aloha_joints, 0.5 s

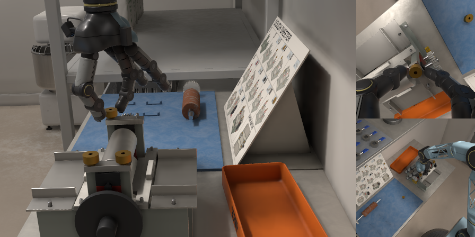R joints 32 30 17 110 -13 42 -64, 647 -190 197, 0 0 -100, 53 85 0, 31, tips 0 -28 176, 30 125 157, 0 26 178, -30 124 157. Torso joints 541. Camera 892 -1083 503, -12 93 -35, 99 12 -4
[0.554, 0.531, 0.304, 1.918, -0.230, 0.724, -1.124, 0.20, 0.000, -0.028, 0.176, 0.030, 0.125, 0.157, 0.000, 0.026, 0.178, -0.030, 0.124, 0.157, 0.541]

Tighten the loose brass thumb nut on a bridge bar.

[0.743, 0.572, 0.544, 1.921, -0.411, 0.753, -1.935, 0.20, 0.000, -0.028, 0.176, 0.030, 0.124, 0.157, 0.000, 0.025, 0.178, -0.030, 0.124, 0.157, 0.541]
